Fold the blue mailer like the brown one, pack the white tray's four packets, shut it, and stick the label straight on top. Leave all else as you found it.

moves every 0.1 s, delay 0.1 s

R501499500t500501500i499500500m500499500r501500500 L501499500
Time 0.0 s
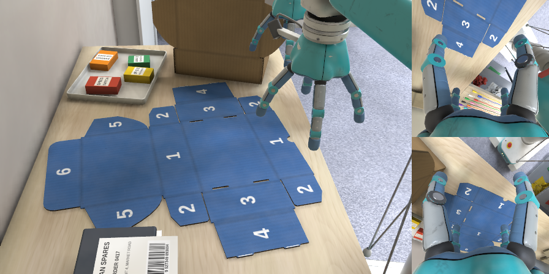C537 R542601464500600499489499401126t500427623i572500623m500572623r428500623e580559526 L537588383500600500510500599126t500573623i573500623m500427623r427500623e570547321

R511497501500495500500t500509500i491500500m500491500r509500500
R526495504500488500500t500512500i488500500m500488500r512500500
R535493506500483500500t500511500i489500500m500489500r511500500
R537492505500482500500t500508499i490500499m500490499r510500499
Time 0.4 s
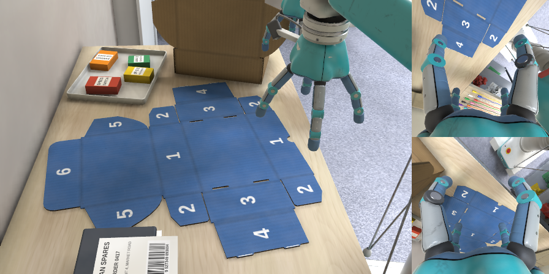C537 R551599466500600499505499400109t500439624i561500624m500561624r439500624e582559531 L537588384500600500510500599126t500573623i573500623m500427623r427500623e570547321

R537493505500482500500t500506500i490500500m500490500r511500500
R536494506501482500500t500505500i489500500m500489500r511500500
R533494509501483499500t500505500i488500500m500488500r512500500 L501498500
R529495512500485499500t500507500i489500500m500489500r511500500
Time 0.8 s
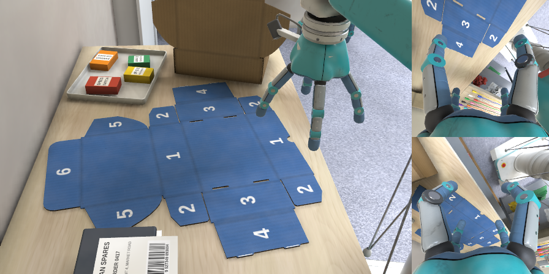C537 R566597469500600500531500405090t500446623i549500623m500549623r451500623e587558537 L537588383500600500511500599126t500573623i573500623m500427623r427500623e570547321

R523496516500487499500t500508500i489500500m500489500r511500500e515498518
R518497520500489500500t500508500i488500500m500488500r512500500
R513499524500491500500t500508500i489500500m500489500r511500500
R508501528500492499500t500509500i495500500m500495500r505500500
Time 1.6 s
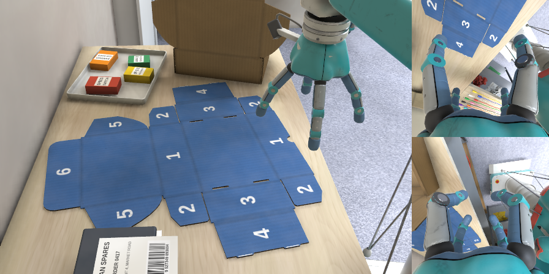C537 R573598494500600499553499415053t500463623i529500622m500530622r471500622e606561556 L537588383500600500511500599126t500573623i573500623m500427623r427500623e570547321

R486506545t500511498i488500496m500488496r512500496
R485506545501500500500t500501501i507500502m500507502r493500502e525502514
R482506542
R478506538
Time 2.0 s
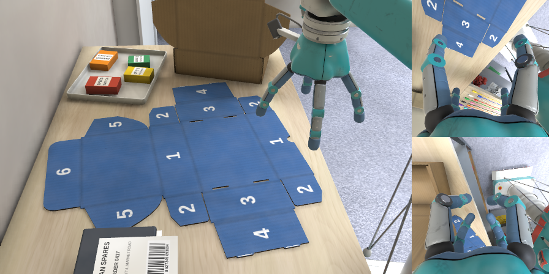C537 R565601513500600500553500415045t500470623i528500622m500528622r472500622e617563562 L537588383500600500511500599126t500573623i573500623m500427623r427500623e570547321

R474507534
R470508529
R466509523
R462509518
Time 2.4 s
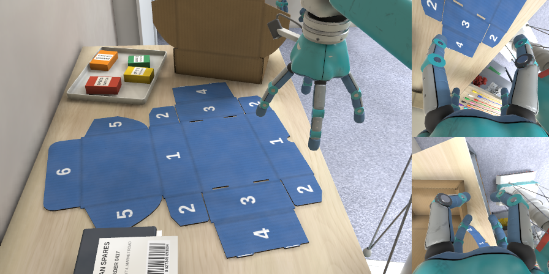C537 R552606526500600500553500415050t500468623i531500623m500531623r468500623e613567562 L537588383500600500511500599126t500573623i573500623m500427623r427500623e570547321

R458509515
R455509512
R454509510e468506478
R454509509e466504474
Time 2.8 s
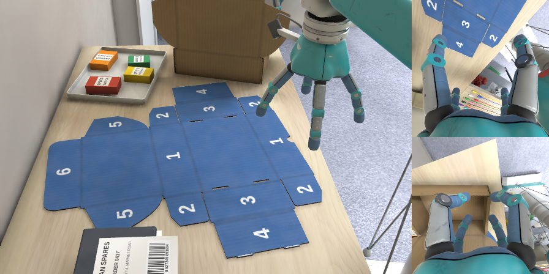C537 R532610532501600500553499415050t500468623i531500623m500532623r468500623e600571554 L537588383500600500511500599126t500573623i573500623m500427623r427500623e570547321

R467506506
R486501502
hold
hold
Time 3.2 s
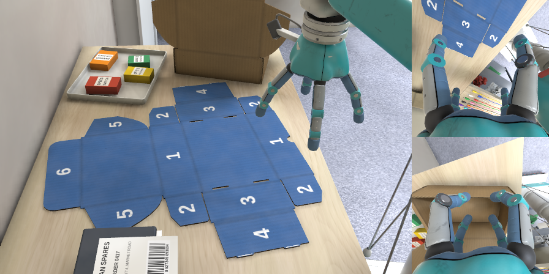C537 R523612534500600500553500415050t500468623i531500623m500532623r468500623e593572548 L537588383500600500511500599126t500573623i573500623m500427623r427500623e570547321

R501499500500500500500
hold
R501501500
R501509500
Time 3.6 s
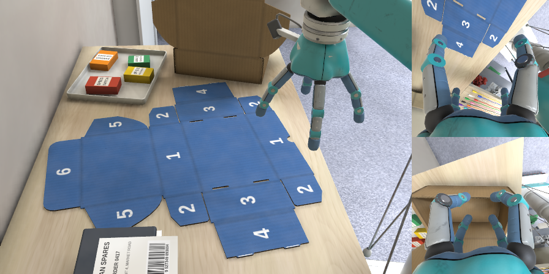C537 R523613534500600500553500415050t500468623i531500623m500532623r468500623e593572549 L537588383500600500511500599126t500573623i573500623m500427623r427500623e570547321

R501517500
R501521500
R502521500
R502521500
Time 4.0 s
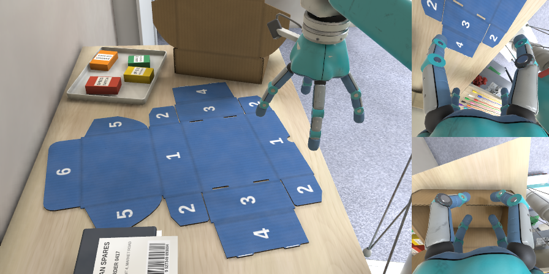C537 R524623534500600500553500415050t500468623i531500623m500532623r468500623e594576550 L537588383500600500511500599126t500573623i573500623m500427623r427500623e570547321

R502519501500501500500t500505500i495500500m500495500r505500500
R501512500
Rt500505500i495500500m500495500r505500500
Rt500505500i495500500m500495500r505500500
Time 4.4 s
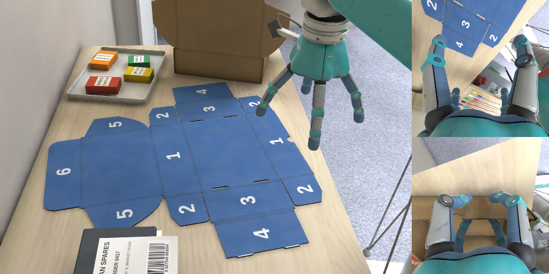C537 R524628534500600500552500415041t500473623i527500623m500527623r472500623e594579550 L537588383500600500511500599126t500573623i573500623m500427623r427500623e570547321

Rt500505500i495500500m500495500r505500500
Rt500505500i495500500m500495500r505500500
Rt500505500i495500500m500495500r505500500
R501499500t500505500i495500500m500495500r505500500
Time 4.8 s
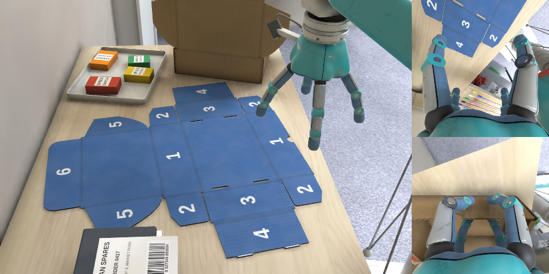C537 R524628534500600500552500415030t500479623i522500623m500522623r478500623e594579550 L537588383500600500511500599126t500573623i573500623m500427623r427500623e570547321

Rt500505500i495500500m500495500r505500500
Rt500505500i495500500m500495500r505500500
Rt500505500i495500500m500495500r505500500
Rt500505500i495500500m500494500r505500500
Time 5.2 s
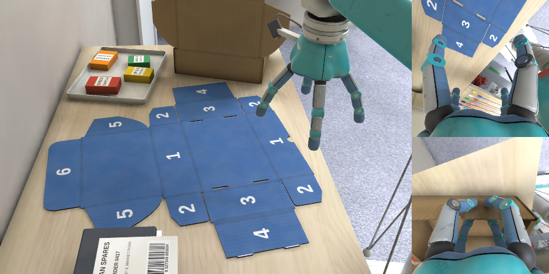C537 R524628534500600500552500415018t500485623i516500623m500517623r483500623e595579550 L537588383500600500511500599126t500573623i573500623m500427623r427500623e570547321

Rt500505500i494500500m500494500r506500500
Rt500505500i494500500m500494500r506500500
Rt500506500i494500500m500494500r506500500
R501497500t500506500i494500500m500494500r506500500
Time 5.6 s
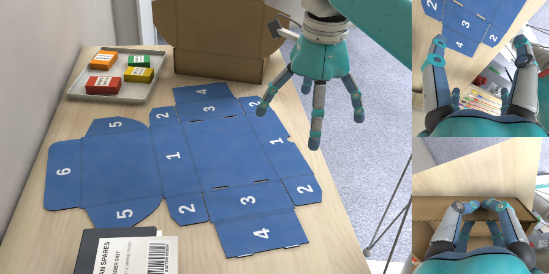C537 R524628534500600500552500415007t500491624i510500624m500511624r489500624e595579550 L537588383500600500511500599126t500573623i573500623m500427623r427500623e570547321

Rt500500499i494500499m500499499
R501497499t500506496i492500495m500491495r508500495
Rt500512492i484500489m500482488r517500489
Rt500518489i477500483m500475483r524500482
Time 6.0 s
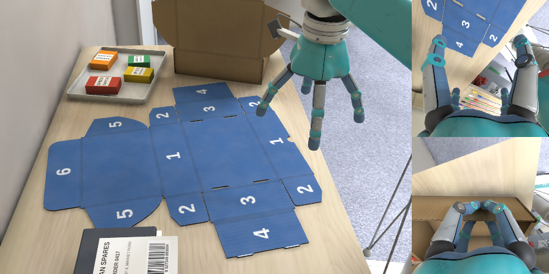C537 R524627534500600500552500415004t500492623i508500623m500509623r491500623e595579550 L537588383500600500511500599126t500573623i573500623m500427623r427500623e570547321

Rt500517489i477500483m500475483
R504498506500505500500i478500484m500476484
R509498514500512500500m500477484
R512498517500517501500
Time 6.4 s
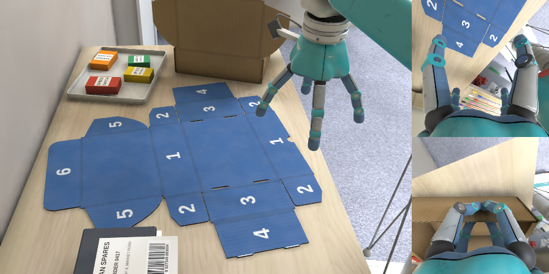C537 R525627537500600500545500411002t500493623i507500623m500508623r492500623e596579552 L537588383500600500511500599126t500573623i573500623m500427623r427500623e570547321

R512498515500518501500
R510498510500518500500
R508498506500519500500e506497505
R508498502500519500500e508494505
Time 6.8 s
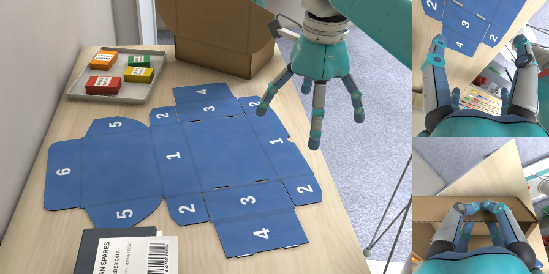C537 R529627542500600500518500402002t500493623i507500623m500508623r492500623e601578556 L537588383500600500511500599126t500573623i573500623m500427623r427500623e570547321

R508498498500518500500e506497504
R507499494500518500500
R505499491500518500500
R503498488500518500500
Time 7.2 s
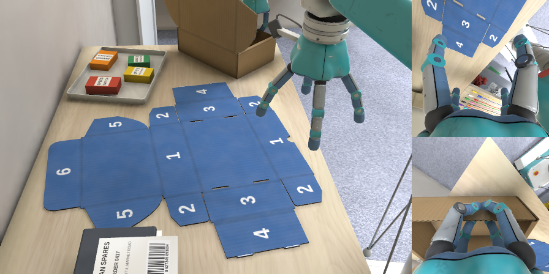C537 R532627539500600500487500401001t500493623i507500623m500507623r492500623e603577557 L537588383500600500511500599126t500573623i573500623m500427623r427500623e570547321

R503498487501518500500
R502499487501518500500
R501499487500519500500
R500498486500519500500
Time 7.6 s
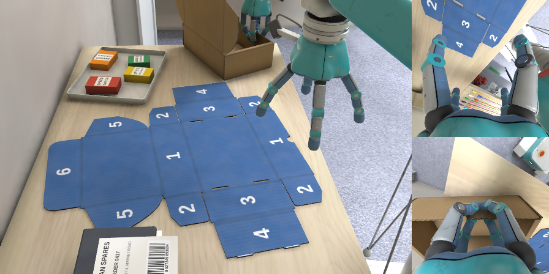C537 R532627533500600500460500408001t500493623i507500623m500507623r492500623e602578556 L537588383500600500511500599126t500573623i573500623m500427623r427500623e570547321

R499498486500518500500
R499499487500518500500
R498499487500519500500
R496498487500519501500
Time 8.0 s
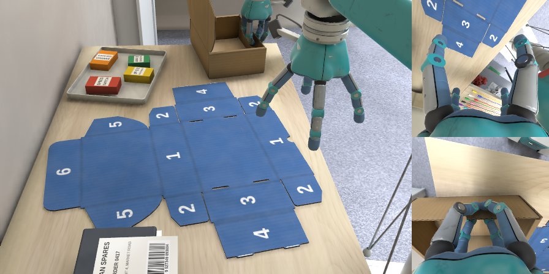C537 R532627528500600500439500421001t500493623i507500623m500507623r492500623e599578554 L537588383500600500511500599126t500573623i573500623m500427623r427500623e570547321

R495498488500518501500e492499494
R495499488500518500500e492497493
R494499488500519500500
R493499489500519500500
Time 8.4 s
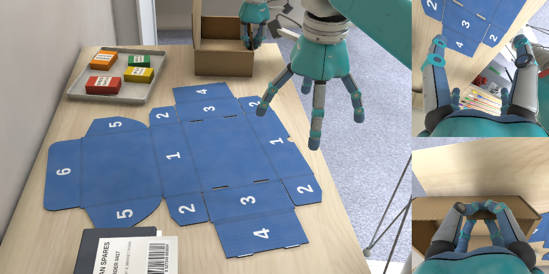C537 R529627523500600500420500441001t500493623i508500623m500507623r492500623e596577551 L537588383500600500511500599126t500573623i573500623m500427623r427500623e570547321

R493499490500518500500
R492499490500518500500
R491499491501518501500
R490499492501518501500
